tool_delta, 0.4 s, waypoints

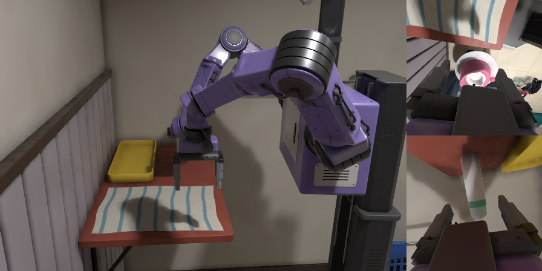R -70 441 1353, -6 42 90, -100 0 -7, 94. L -10 416 862, 1 100 0, 100 -1 6, 94. Base. Camera 1356, 0 31 95, 100 -1 0

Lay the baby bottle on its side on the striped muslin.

R505501563499500500500 L498500509 B500500500
